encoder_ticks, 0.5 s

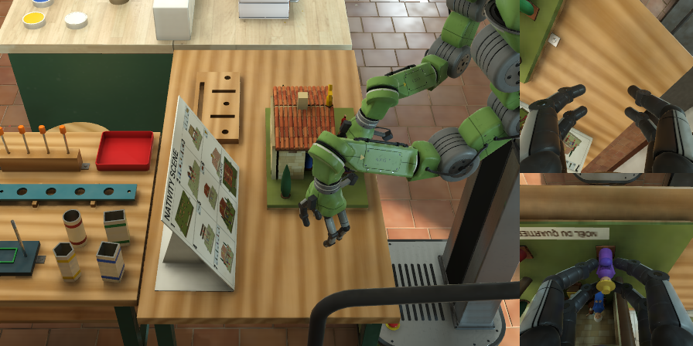R joints -44 -31 35 101 132 111 95, 351 -11 60, 32 1 -95, -3 100 0, 21, tips 18 -19 146, 18 18 145, -18 10 143, -18 -10 143. L joints 14 -24 62 73 57 -145 -12, 430 286 124, 0 0 -100, -57 82 1, 60, tips 19 38 147, 18 -38 147, -18 -38 146, -18 37 146. Torso joints 777. Base. Camera 594 1335 1383, -1 -70 -71, -100 1 1
1548,1690,2449,3198,3550,3306,3124,21,18,-19,146,18,18,145,-18,10,143,-18,-10,143,2206,1771,2758,2879,2697,403,1914,60,19,38,147,18,-38,147,-18,-38,146,-18,37,146,777,0,0,2048

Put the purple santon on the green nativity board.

1521,1670,2548,3203,3463,3487,3033,56,18,-39,146,18,38,147,-18,39,146,-18,-38,146,2206,1771,2757,2879,2697,404,1914,60,19,39,147,18,-38,147,-18,-37,146,-18,37,146,778,0,0,2048
